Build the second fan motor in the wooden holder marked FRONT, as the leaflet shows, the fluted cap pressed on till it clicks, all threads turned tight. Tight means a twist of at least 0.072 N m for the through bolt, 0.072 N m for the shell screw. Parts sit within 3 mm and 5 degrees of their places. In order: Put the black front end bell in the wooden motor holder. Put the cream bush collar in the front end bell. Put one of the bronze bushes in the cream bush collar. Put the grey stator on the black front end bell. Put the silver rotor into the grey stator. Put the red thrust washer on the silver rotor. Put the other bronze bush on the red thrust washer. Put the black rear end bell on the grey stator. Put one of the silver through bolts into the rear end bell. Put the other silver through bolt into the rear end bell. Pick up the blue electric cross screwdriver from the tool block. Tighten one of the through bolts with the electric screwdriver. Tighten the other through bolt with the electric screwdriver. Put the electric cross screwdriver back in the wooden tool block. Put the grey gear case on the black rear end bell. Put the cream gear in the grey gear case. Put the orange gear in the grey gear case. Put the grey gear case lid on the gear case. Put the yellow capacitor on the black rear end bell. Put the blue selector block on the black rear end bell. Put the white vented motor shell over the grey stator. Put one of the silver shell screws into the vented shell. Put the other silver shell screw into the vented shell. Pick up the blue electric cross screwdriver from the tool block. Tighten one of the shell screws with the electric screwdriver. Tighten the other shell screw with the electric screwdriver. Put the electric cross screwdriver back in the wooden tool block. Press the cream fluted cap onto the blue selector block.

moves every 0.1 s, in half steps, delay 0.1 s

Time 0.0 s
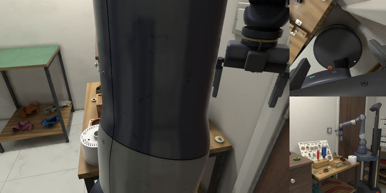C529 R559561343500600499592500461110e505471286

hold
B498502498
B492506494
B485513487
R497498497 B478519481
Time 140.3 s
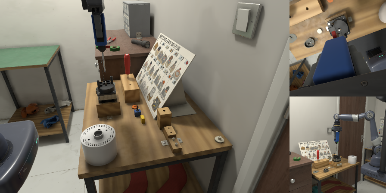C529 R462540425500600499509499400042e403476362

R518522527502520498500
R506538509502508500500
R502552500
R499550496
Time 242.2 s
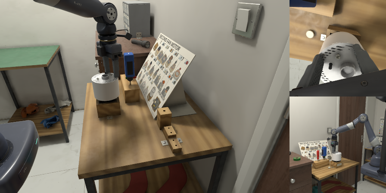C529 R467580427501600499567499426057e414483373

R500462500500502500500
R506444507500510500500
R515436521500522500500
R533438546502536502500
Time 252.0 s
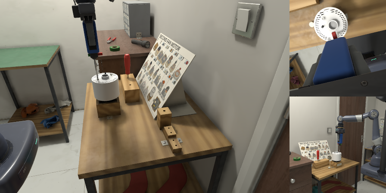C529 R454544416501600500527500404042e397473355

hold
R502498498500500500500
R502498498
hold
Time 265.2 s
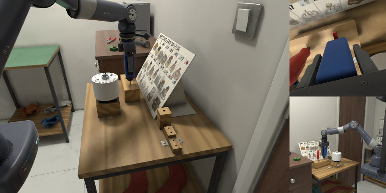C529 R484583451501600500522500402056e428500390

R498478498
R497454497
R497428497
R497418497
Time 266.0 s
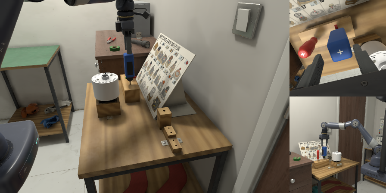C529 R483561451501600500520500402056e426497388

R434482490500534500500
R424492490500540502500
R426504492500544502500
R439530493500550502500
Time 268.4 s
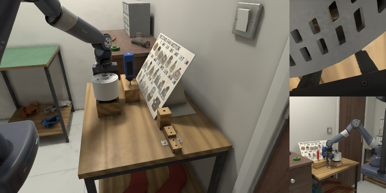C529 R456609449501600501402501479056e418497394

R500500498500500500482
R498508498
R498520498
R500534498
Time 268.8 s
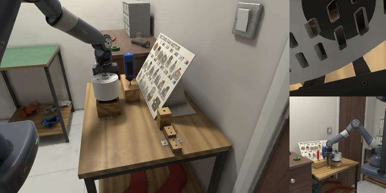C529 R456610449501600500402501479038e419497394

R500540500
R500534500
R500524498
R500510498
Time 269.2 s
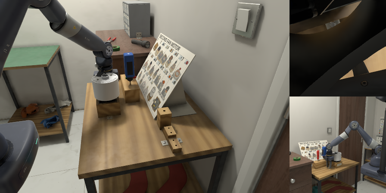C529 R456618449501600500402501479038e421501397

hold
hold
hold
R500498498500500500476
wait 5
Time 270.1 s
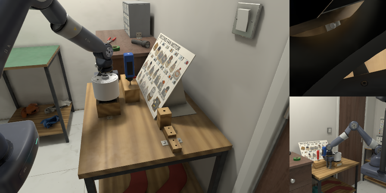C529 R456619449501600500402501479038e421502398

hold
hold
hold
hold
R500490498
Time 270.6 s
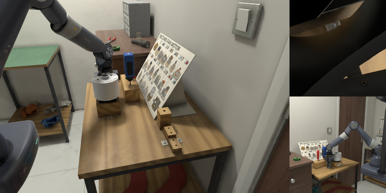C529 R456619449501600500402501479025e421502398

R500474498
R497444497500496500500
R497412497500492500500
R499386494500488500500
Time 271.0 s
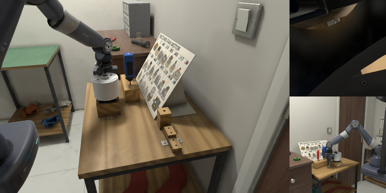C529 R456611449501600500403501477025e419499395

R500372490498484500500
R500368482498480500500
R502374473498480500500
R506396464498484500500
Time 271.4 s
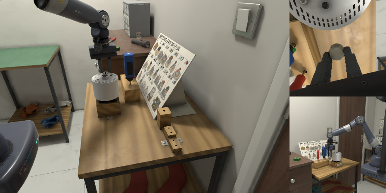C529 R456584446501600500406501465025e413488385

R509430457500488500500
R510466446500490500500
R512490434498492500500
R511506438498494500500
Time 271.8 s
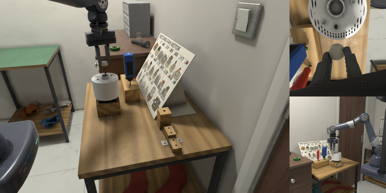C529 R458571436501600500410501456025e409482375

R507516459500496500500
R504516481
hold
hold
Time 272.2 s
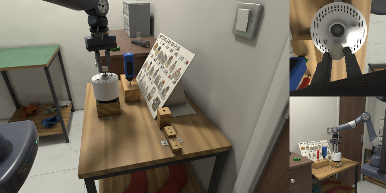C529 R459574429501600500411500454025e409480371

R500498498
hold
R499502496
R500506498502500500500
R502508498
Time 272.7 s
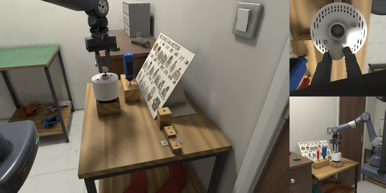C529 R459574429501600500411500454025e409480371

R502506498
R500504498
R498504498
R500506498
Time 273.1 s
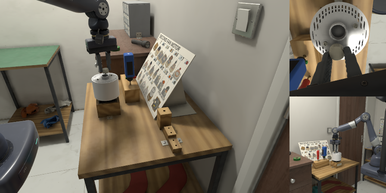C529 R460576429501600500411501454025e409480371

R500510498
R500512498
R499510496
R502506498
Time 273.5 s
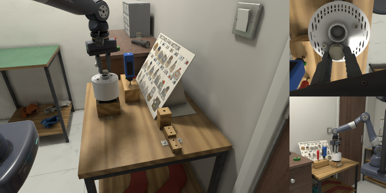C529 R460578429501600500411501454025e410481372

R502504498
R500498498
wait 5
R502502498
R502504498
R501506496
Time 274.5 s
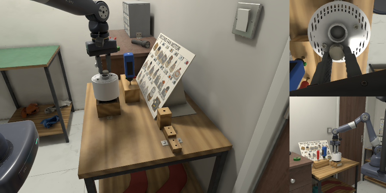C529 R460578429501600500411501454025e410481372

R499510496
hold
R502512498
hold
hold
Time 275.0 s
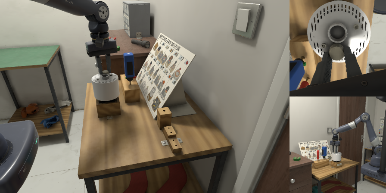C529 R459579429501600500411501454025e410481372

R502506498500500498525
R500502498
R500496498
R499492496502500500500
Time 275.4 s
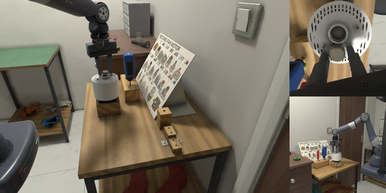C529 R460579429502600500411501454039e410481372

R500480498
R498462498
R495436495
R491418488
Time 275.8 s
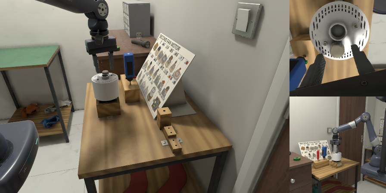C529 R460575429502600501411502454050e409480370

R483412477
R476416468
R477434470
R480456476
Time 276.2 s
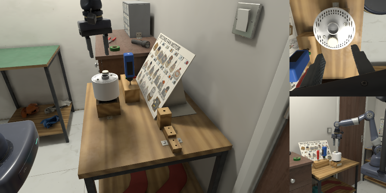C529 R457559426502600501411502454050e402476363

R489478486
hold
hold
hold
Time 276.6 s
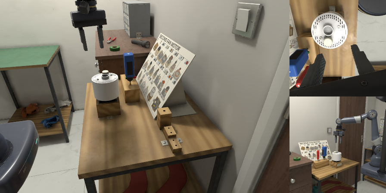C529 R454551422502600501411502454050e399474359

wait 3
R502500498
hold
R500500498
hold
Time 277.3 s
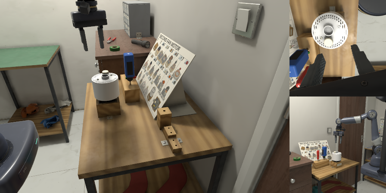C529 R454551422502600501411502454050e399474359

hold
hold
hold
hold
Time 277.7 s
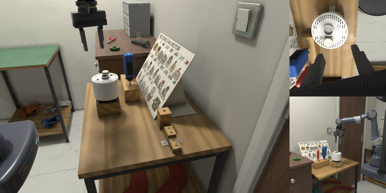C529 R454552422502600501411502454050e399474359

hold
hold
hold
hold
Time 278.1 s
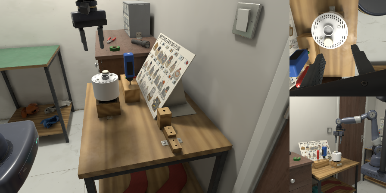C529 R454552422502600501411502454050e399474359

done
